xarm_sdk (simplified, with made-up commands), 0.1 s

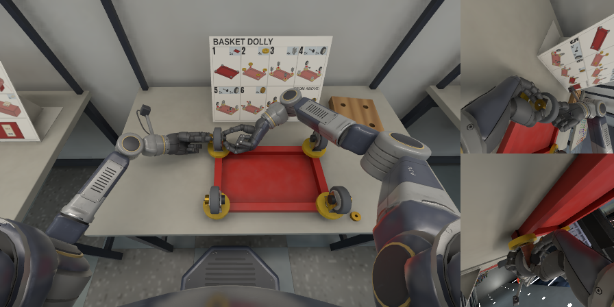R 493 11 86, 0 100 -1, -76 0 -65, 18, tips 12 29 124, 23 61 125, 6 63 125, -10 43 56, -22 42 51. L 491 73 87, 0 -100 0, -67 0 75, 19, tips 17 -30 124, 24 -65 125, 5 -65 125, -10 -41 57, -22 -41 52. Base. Head 0 57. Camera 104 1 598, 54 0 -84, 0 -100 0
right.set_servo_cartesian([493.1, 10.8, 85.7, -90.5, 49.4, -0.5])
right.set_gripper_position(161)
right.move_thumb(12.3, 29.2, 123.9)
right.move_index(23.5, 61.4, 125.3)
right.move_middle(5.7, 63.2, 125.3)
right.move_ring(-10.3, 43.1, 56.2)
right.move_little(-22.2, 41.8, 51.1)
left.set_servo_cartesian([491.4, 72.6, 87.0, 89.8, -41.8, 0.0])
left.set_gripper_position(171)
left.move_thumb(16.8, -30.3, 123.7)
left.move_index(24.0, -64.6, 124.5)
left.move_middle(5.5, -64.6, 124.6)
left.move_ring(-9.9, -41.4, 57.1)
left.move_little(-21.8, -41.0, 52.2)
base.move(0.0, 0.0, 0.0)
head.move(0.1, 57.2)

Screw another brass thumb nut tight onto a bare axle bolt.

right.set_servo_cartesian([492.2, 11.0, 86.1, -89.7, 40.5, 0.0])
right.set_gripper_position(28)
right.move_thumb(14.2, 45.2, 119.2)
right.move_index(22.5, 53.2, 123.0)
right.move_middle(5.7, 53.8, 121.7)
right.move_ring(-10.6, 42.6, 55.8)
right.move_little(-21.8, 41.9, 51.1)
left.set_servo_cartesian([491.5, 72.8, 86.4, 89.7, -33.2, 0.1])
left.set_gripper_position(159)
left.move_thumb(16.8, -29.3, 123.7)
left.move_index(24.0, -65.6, 124.5)
left.move_middle(5.5, -65.6, 124.6)
left.move_ring(-9.9, -41.4, 58.4)
left.move_little(-21.7, -39.8, 53.5)
base.move(0.1, -0.1, 0.0)
